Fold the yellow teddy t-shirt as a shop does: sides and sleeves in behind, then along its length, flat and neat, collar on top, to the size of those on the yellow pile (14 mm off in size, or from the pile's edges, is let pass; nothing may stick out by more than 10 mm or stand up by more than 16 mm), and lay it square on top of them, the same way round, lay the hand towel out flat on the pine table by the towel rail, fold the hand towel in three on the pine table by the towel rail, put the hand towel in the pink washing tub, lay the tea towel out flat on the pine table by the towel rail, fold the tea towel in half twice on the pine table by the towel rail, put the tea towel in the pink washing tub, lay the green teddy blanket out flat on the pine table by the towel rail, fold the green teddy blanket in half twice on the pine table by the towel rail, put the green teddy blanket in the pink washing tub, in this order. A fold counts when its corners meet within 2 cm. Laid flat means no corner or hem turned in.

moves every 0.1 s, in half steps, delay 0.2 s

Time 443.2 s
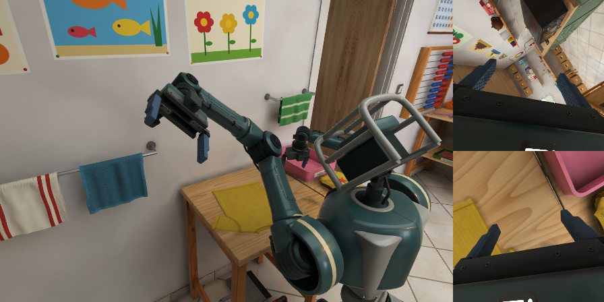C526 R589664541494597525598500522110e660625498 L481548353508522403567571521110e531584426

L517474526484514518500e487556525
L517468534481518519500e487560525
L518464544476520520500e487564522
L520460552471520517500e486568519
L521456557463518510500e476572513
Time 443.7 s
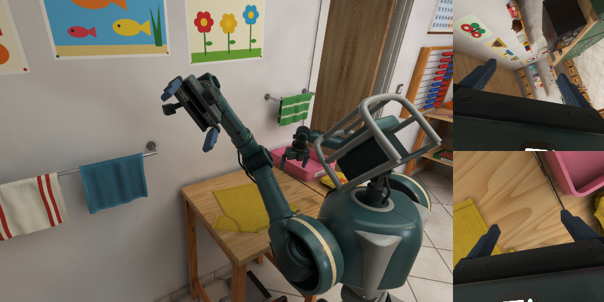C526 R589664541494597525598500522110e660625498 L485541360491507401555583501110e528598433

L519454558453510497500e459582506
L513458552441496481500e445582495
L507466542441478467500e431580482
L503472530444462457500e420570470
L501476522448450455500e416564456
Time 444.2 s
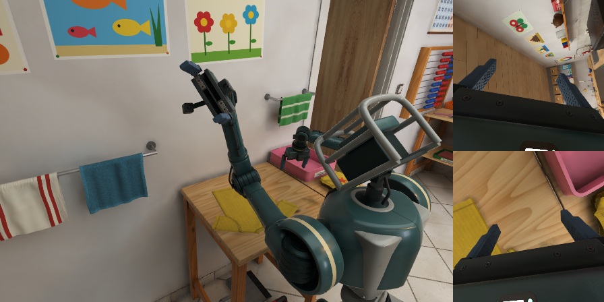C526 R589664541494597525598500522110e660625498 L490530375482466408557573462110e520619435

L499480521451442454500e422558451
L503482525455436454500e426552444
L506486532456430457500e429550436
L510488541456426461500e433548429
L511492551458422465500e437546422
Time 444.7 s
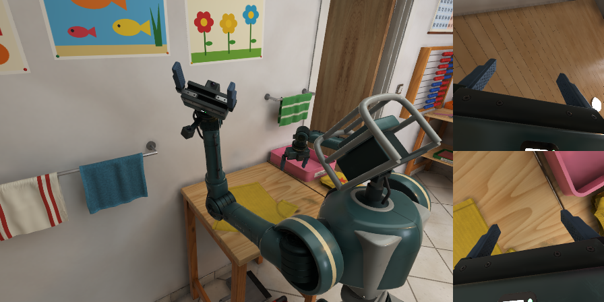C526 R589664541494597525598500522110e660625498 L491524382502431428595524480110e499635424

L512498561459418471500e441540415
L512506573460414478500e445538409
L511514582458412484500e452532405
L511524591460410490500e459526402
L509534597459408498500e466518402
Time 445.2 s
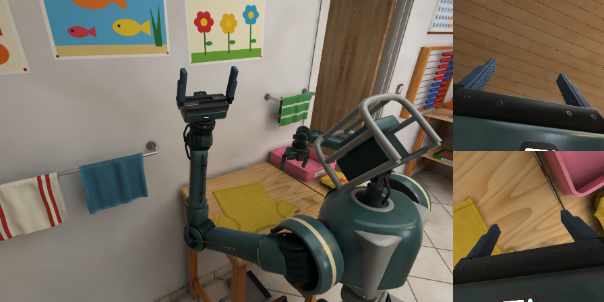C526 R589664541494597525598500522110e660625498 L494524401521406475582503557110e480649398

L504546601459408506500e471510398
L501562603458410515500e477506399
L498576608457414521500e481498400
L494594614453418528500e486492403
L491618623446426531500e492488413
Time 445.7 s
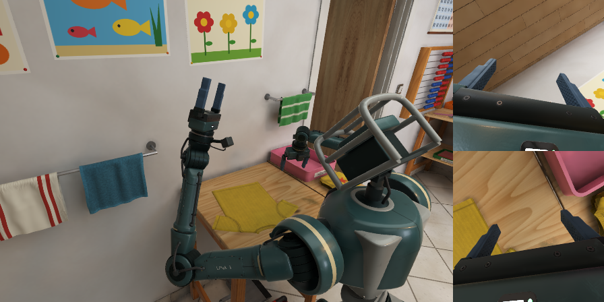C526 R589664541494597525598500522110e660625498 L495536426526407527520532592110e474652377

L488654640435440531500
L497708667418464523500e501502471
L535750678406498504500e507522516
L597760664406532485500e514538562
L660736630412554472500e521542592
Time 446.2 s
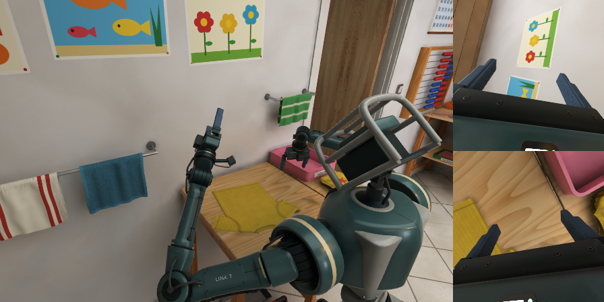C526 R589664541494597525598500522110e660625498 L494580465518450585465577553110e473651359

L698698587417562466500e528538604
L710658550420562466500e534526610
L708624523418556465500e539514613
L691594506417544466500e545502611
L658568498422530471500e543492599
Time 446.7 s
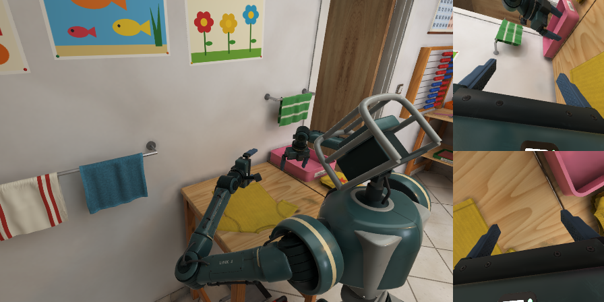C526 R589664541494597525598500521110e660625498 L539635490557510581500599487110e479661381

L624546496429516478500e540482588
L598534496434506486500e539478575
L581526498440498492500
L569522498445492495500
L559522499448486497500
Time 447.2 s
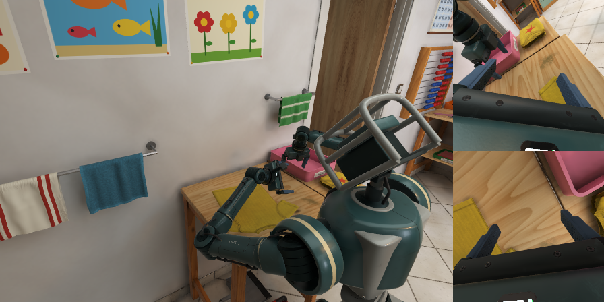C526 R589664541494597525598500522110e660625498 L574651490576541551513567427110e490659406

L552520499452482499500
L549520497455482501500
L544520496456480504500
L542518497459476506500
L537518497464474506500
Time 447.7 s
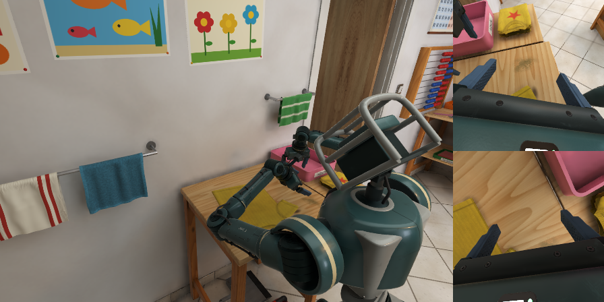C526 R589664541494597525598500522110e660625498 L589657489570560538526528408110e500652419

L534518495467474508500
L531516495469474509500
L528516496471472508500
L525516494473472510500
L522514495478472510500e533472522
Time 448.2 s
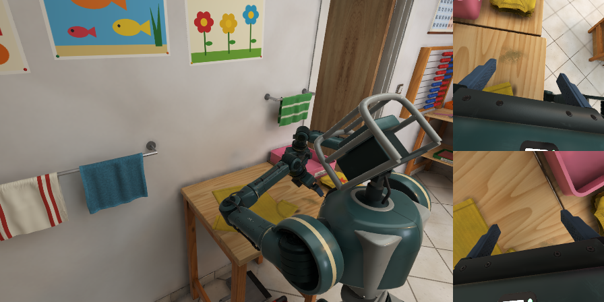C526 R589664541494597525598500522110e660625498 L599661488557576531548501412110e510645429

L519512495482470510500e530468520
L516512496484470511500
L514510497485472510500
L514510497487472511500
L511508497489472510500
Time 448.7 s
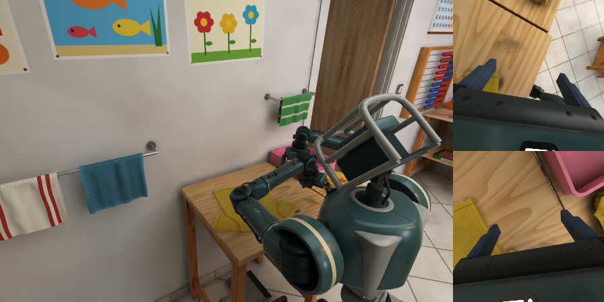C526 R589664541494597525598500522110e660625498 L604665487541586530570491429110e518638435

L509508496492474509500e524476510
L507506497493476508500
L507506497493476508500
L505506499496478507500
L505504499498480508500
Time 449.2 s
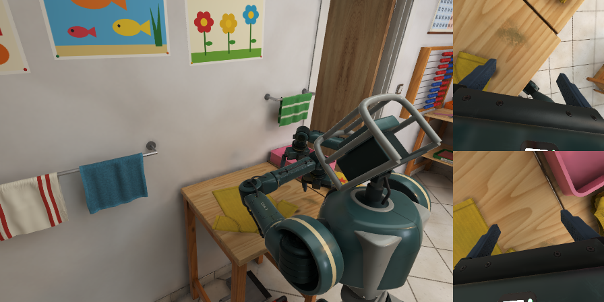C526 R589664541494597525598500522110e660625498 L606667486526592530586492450110e526633438

L505502499499482506500
L504502498499482506500
L503502499500484504500e512482503
L503502499500486504500
L501502498500488504500
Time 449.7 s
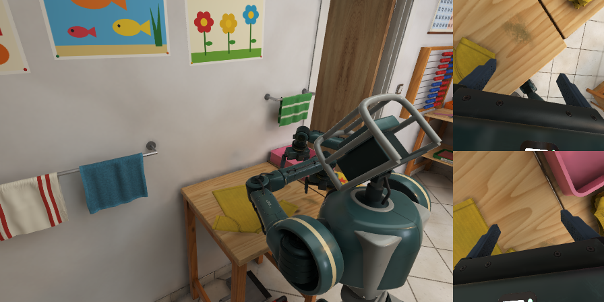C526 R589664541494597525598500522110e660625498 L608668486515594532594497466110e532630439

L501502498500490504500
L502500501501492503500
hold
L500500500500496500500
hold
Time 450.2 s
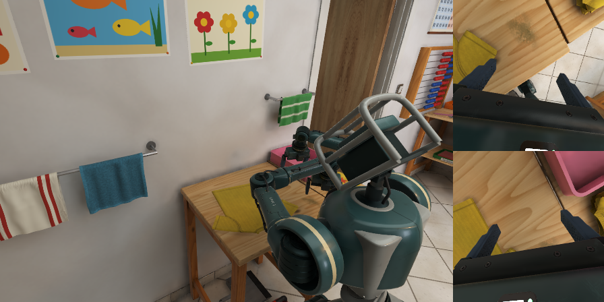C526 R589664541494597525598500522110e660625498 L608668486508594533597500476110e535628440

hold
B500499502
B501496512
B503490528
B504483545
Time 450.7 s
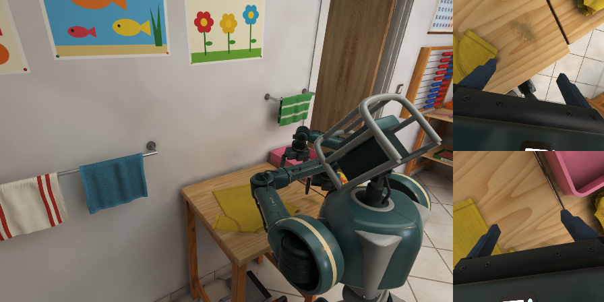C526 R588664541494597525598500522110e660625498 L608668486508594533597500478110e535628440

B506478558
B507476565
B507476566
B506478562
B506481554
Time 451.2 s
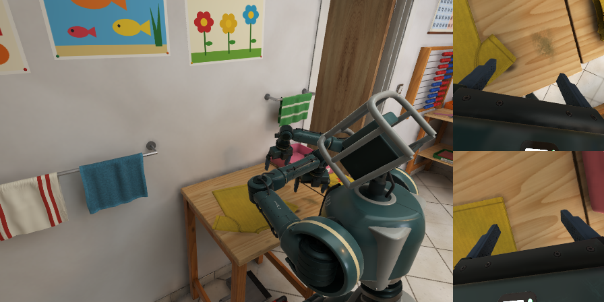C526 R565664543489597523591500540110e646625514 L595668493501594534600500497110e533628435

B504486540
B502492523
hold
hold
hold
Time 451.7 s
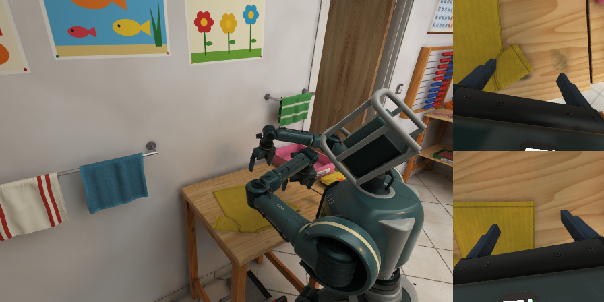C526 R546664542486597522584500554110e628625527 L583668497496594534599500512110e531628429

hold
hold
R498514501500502500487 L498512501500500500487
R494530502499504498474 L497524503500500500474
R493536503 L495530504497500500500
R493534503497504500471 L494530505497500500471
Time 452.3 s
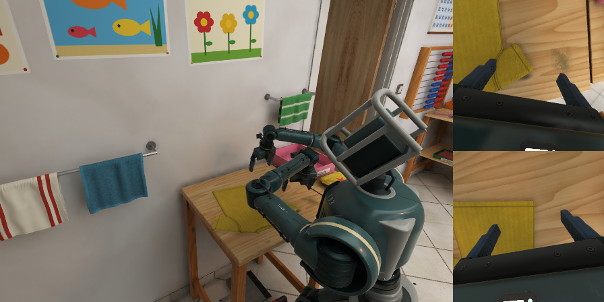C526 R546665542486597522585500553108e628625526 L583669497496594534599500512108e531628429

R494534505497504500500 L497530505
R494536505499504498476 L497530505500500500476
R493536503499504498500 L495528504
R493534503497504500481 L495528504497498500481
R494534502497504500500 L495528504
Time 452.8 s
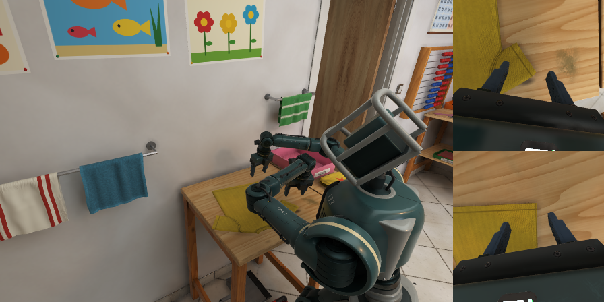C526 R544676543489597520587500550059e625630526 L582678498496594533599500512059e531633428

R494534505499504498482 L498530504497500500482
R493534503499504498500 L497530503
R493532503499504498500 L497526503
R496520501 L497516503
hold
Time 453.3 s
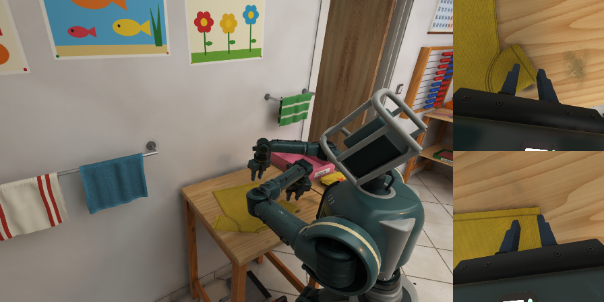C526 R543684544490598519588500547031e623633525 L581685499496595531599500512031e532636429

hold
hold
R500504500 L499504498
R502510499 L497510497
R500512497 L499514496
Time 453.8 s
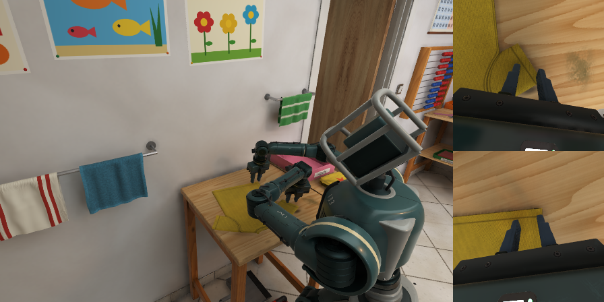C526 R542687544491598518589500546031e622634525 L581687499496595531599500512031e532637428

R500512497 L499512496
R500512497 L498512494
R500510497 L496512495
R500506500
R500502500
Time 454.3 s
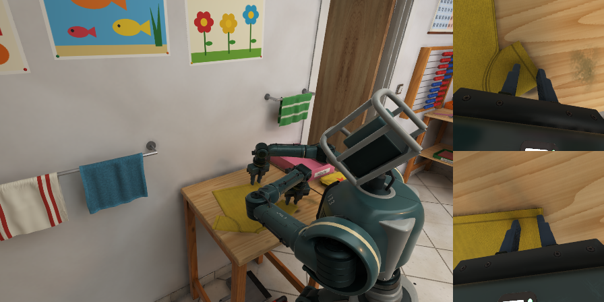C526 R542690544491598518589500546031e622636525 L580690498496595531599500512031e531639428

hold
hold
R500502500 L500502500
R500506500e503494500 L500504500
R500506500 L500506500
R500504500
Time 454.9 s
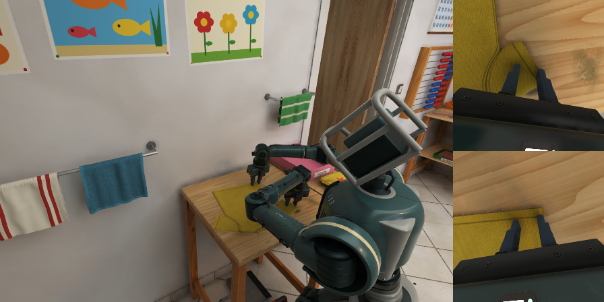C526 R542690543491598518589500546031e622636525 L580691498496595531599500512031e530640427

R500504500 L500502500
hold
hold
R500504500 L500502500
R500506500 L500506500
R500506500 L500506500
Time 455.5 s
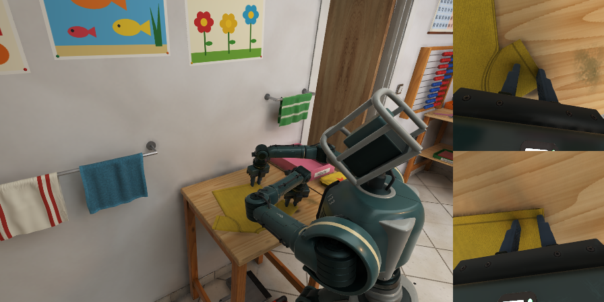C526 R542692543491598518589500546031e622635525 L580692498496595531599500512031e530640427

R500508500 L500506500
R500510500
L500506500
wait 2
R499508498500500500495 L497506500500500500494
R497508500500500500490 L497506500500500500490
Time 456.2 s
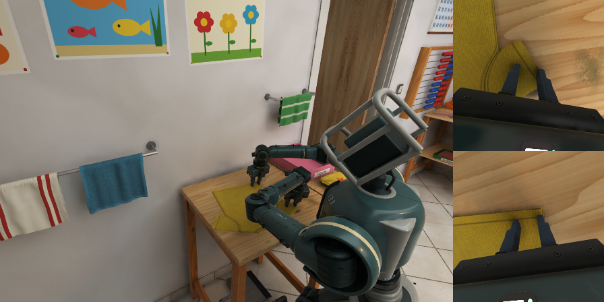C526 R542692543490598519589500546030e622636525 L580693498496595531599500512031e530640427

R496508498499500498490 L494506499
R497508500500500497495 L494506499497500500495
R497506500 L493506501
R497506500500500500496 L494506499500500500495
R496506498 L493504501
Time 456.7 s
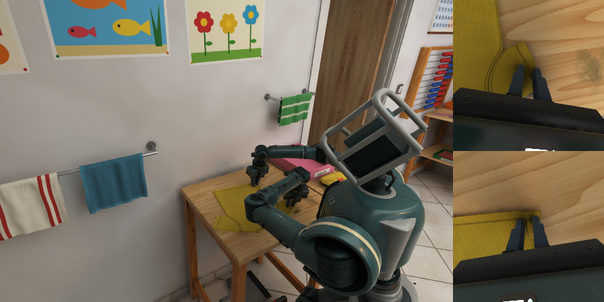C526 R541692543490598519589500546016e621636524 L579693498496595531599500512016e530640427

R496506498499500498494 L493504501500500500494
R492506496500500497494 L489504499498500501494
R492506496 L489504499
R495506497500500500500 L492504499500500500495
hold
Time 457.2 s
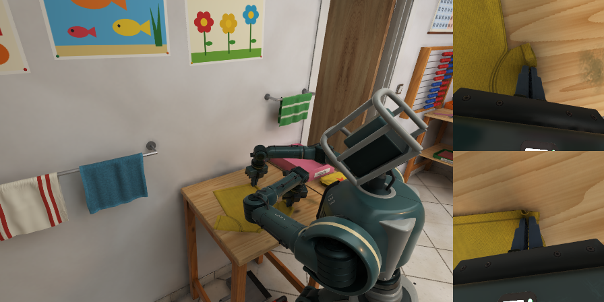C526 R540692542491598518589500546004e620636524 L578693497496595531599500512002e529640426

hold
hold
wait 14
R499496498502500496500 L496482498500500497500e490484498
R499486498502500493500 L492460496501500494500
R496480498502500493500 L486448496502500493500
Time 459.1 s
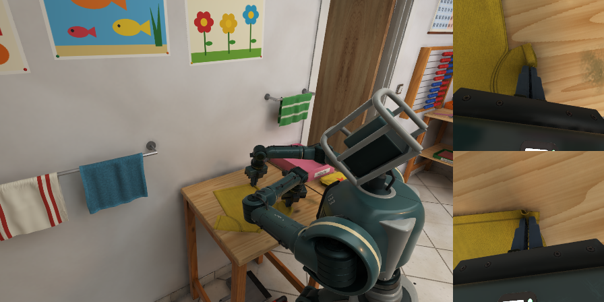C526 R539692542491598518589500545004e619636524 L577692497497595531599500512002e528640426

R494480499502500493500 L481452492502500493500
R493484498504500492500 L474456490502500493500
R492486496504500492500 L467460488502500493500
R489486496503500495500 L463464486504500492500
R489488496503500495500 L459470484504500492500
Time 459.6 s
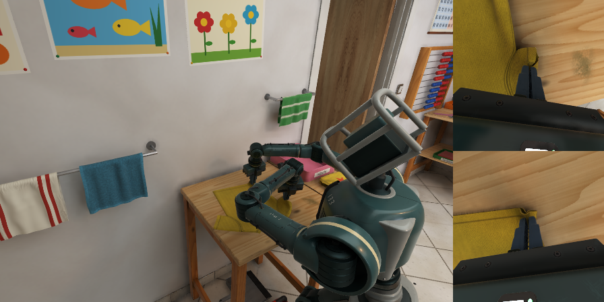C526 R538687541498598521589492545004e615634523 L572680495502594533599493512002e522636423

R489492496504500492500 L453474484502500493500
R486492496504500492500 L451480480502500493500
R486494496502500493500 L448486480502500493500
R486496496502500493500 L447492479501500492500
R486498496504500492500 L445498480501500492500
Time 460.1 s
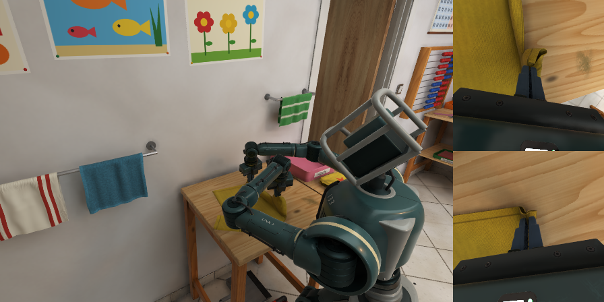C526 R535685540504597524588486545004e608632521 L560673490509593536598486512002e511635414

R486500496505500493500 L449502482502500493500
R492500496502500496500 L467502488502500496500
hold
hold
hold
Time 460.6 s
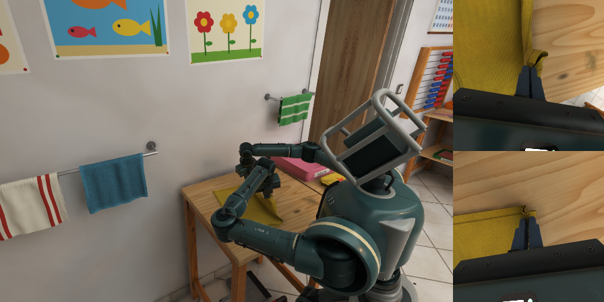C526 R532684539509596526587480545004e602631518 L548672486514592537597480511002e503638403

hold
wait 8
R493500498502500493500 L478504492504500492500
R489498496504500486500 L458508483506500482500e472522446
R485500494507500484500 L448516480508498478500
R488504494507500484500 L455524482509500480500
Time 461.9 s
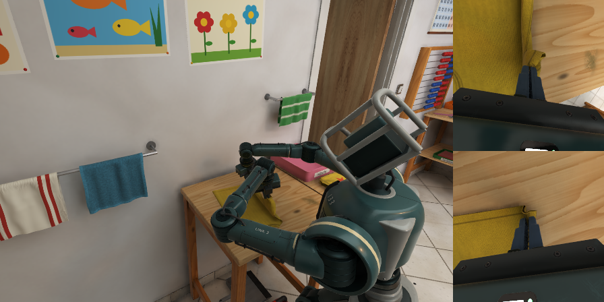C526 R532684539511596526587478545004e601631517 L547672486516591538597479511002e502639401

R489508496507500484500 L462530484509500480500
R490510498507500484500 L464534488509500480500
R492510496506500485500 L468538489508500481500
R496510498506500485500 L475540492506500479500
R496512498506500485500 L485542494506500479500
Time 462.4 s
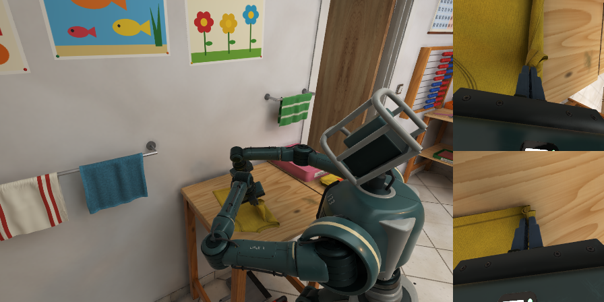C526 R528686538525591532582463543004e589631509 L535679481533583545591459509002e497649386

R496512498506498485500 L489542496508498481500
L496526498
R500502500503500497500 L499510498502500496500
R501500502 L501500502
hold
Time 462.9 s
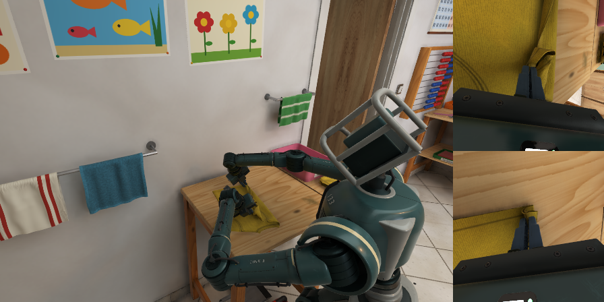C526 R527689537536586536577451541004e581633500 L531689479545574550583445506002e499658378

hold
hold
hold
hold
R505498503498500501500 L511488504500500503500
R511494504498500504500 L521474506498500504500
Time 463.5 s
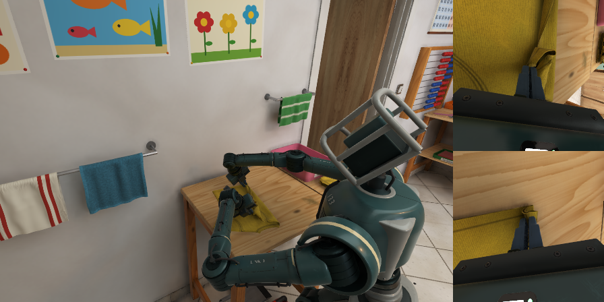C526 R528689537536586537577450541004e580633500 L531689479546574550583444506002e499658378

R515494506498500504500 L525470508498500504500
R514494504498500504500 L525472508498500504500
R512496506498500504500 L530472512498500504500
R515496506498500504500 L534474514497500505500
R516498507498500504500 L537476514498500507500e502476532
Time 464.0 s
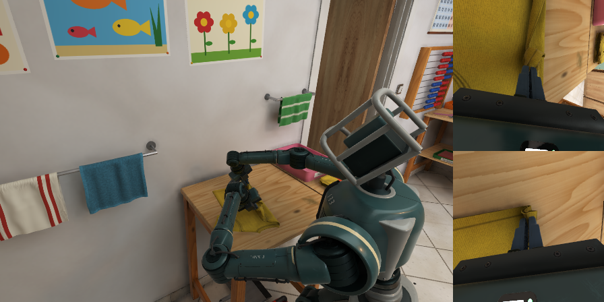C526 R530687538533587536578453541004e585632505 L537683481543576549585447507002e499655382

R515498506498500504500 L537478514498500507500
R514500504498500504500 L537484514497500505500
R511502504498500504500e520494515 L534490514498500504500
R511504504498500504500e518496513 L533494512498500504500
R510502502498502504500e520498512 L529494510
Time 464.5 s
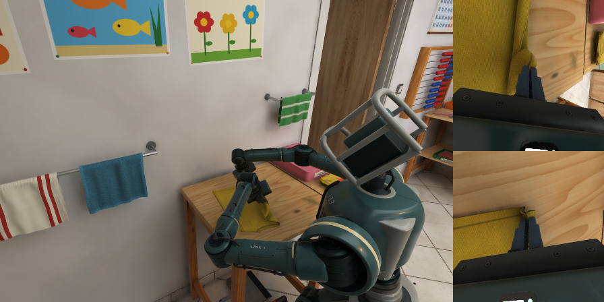C526 R534687540530589534580457542004e592632511 L547677485539579547588453508002e500650391

R504504502498502501500e503500503 L507502502502500499500
R494504499500500497500 L482512494503500495500
R489502496502498496500 L470514488504500492500
R491502495502500496500 L470516488502500490500
R493504498502500496500 L474522490502500490500
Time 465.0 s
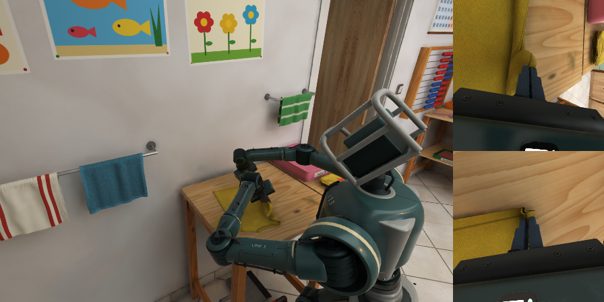C526 R535688540529590534580458542004e594631512 L548678486539579548587452508002e501650393

R493504498502500496500 L474524493504500492500
R493502498502500496500 L475526492504500492500
R492502496502500493500 L477526490505500491500
R493502498502500493500 L476530489506500488500
R492502496502500493500 L474532490506500485500
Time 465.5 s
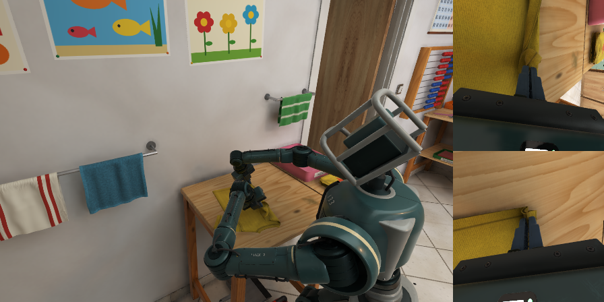C526 R533688539532588535579454541004e589632509 L541684483546574550583444506002e500656385

L483522495
R499502498502500499500
L500500500500500500500
R500500500
hold
